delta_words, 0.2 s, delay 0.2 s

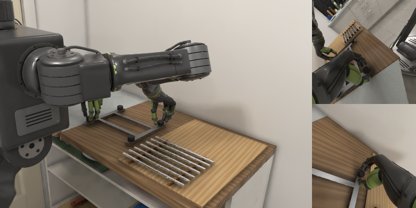R 39 484 1055, 0 100 -1, 73 1 68, 33, tips 15 23 125, 24 71 125, 6 71 125, -10 40 65, -22 40 58. L -248 485 1071, -1 100 0, -69 0 72, 33, tips 15 -23 124, 24 -71 126, 6 -71 125, -10 -40 64, -21 -38 58. Base. Camera 524, 1 37 93, 100 -4 0

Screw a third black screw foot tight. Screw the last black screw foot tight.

R right 1 near 1 ccw 40 close 1t500500500i500500500m500500500r500500501l501500502 L up 1 near 1 ccw 27 close 1t500500500i500499499m501500500r500500502l500500502 B500500500
